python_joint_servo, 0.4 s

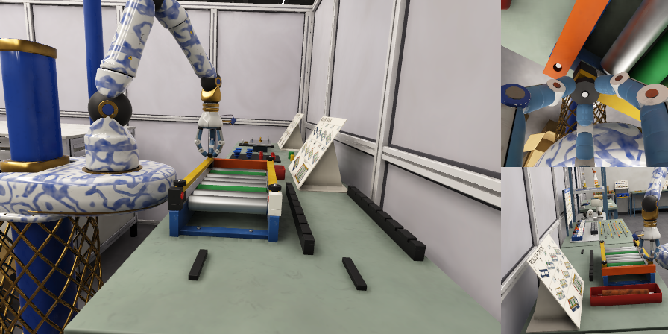R joints -20 13 28 127 -9 42 144, 300 250 122, 0 0 -100, 1 -100 0, 23, tips 0 -19 146, 18 10 146, -17 10 146. Torso joints 569. Base. Camera 487 -838 286, -3 98 -19, 100 4 4
arm.servo_j([-0.354, 0.224, 0.494, 2.217, -0.159, 0.727, 2.516])
arm.gripper.move(0.023)
arm.move_thumb(0.000, -0.019, 0.146)
arm.move_index(0.018, 0.010, 0.146)
arm.move_middle(-0.017, 0.010, 0.146)
torso.move(0.569)
base.move(0.000, 0.000, 0.000)

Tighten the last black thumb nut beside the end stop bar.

arm.servo_j([-0.330, 0.226, 0.520, 2.217, -0.166, 0.728, 2.371])
arm.gripper.move(0.028)
arm.move_thumb(0.000, -0.022, 0.146)
arm.move_index(0.020, 0.011, 0.146)
arm.move_middle(-0.019, 0.012, 0.146)
